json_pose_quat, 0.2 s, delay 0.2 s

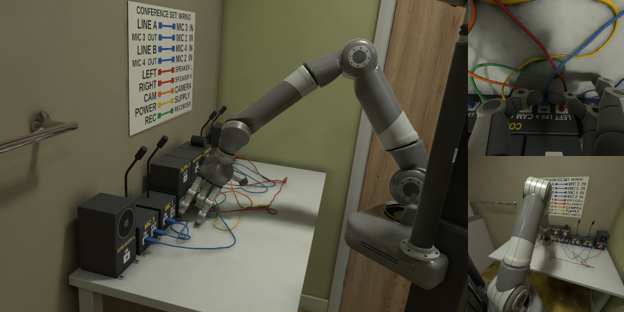R 534 405 35, 28 22 -93, -59 81 1, 8, tips 0 -17 158, 30 94 177, 0 14 160, -30 95 177. Camera -430 1059 574, 74 -60 -30, -61 -79 7
{"arm": {"position": [0.534, 0.405, 0.035], "rotation": [0.171, -0.305, 0.935, 0.062], "gripper": 0.008, "thumb": [0.000, -0.017, 0.158], "index": [0.030, 0.094, 0.177], "middle": [0.000, 0.014, 0.160], "ring": [-0.030, 0.095, 0.177]}}

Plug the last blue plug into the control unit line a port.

{"arm": {"position": [0.543, 0.410, 0.035], "rotation": [0.177, -0.302, 0.935, 0.055], "gripper": 0.000, "thumb": [0.000, -0.010, 0.154], "middle": [0.000, 0.003, 0.154]}}
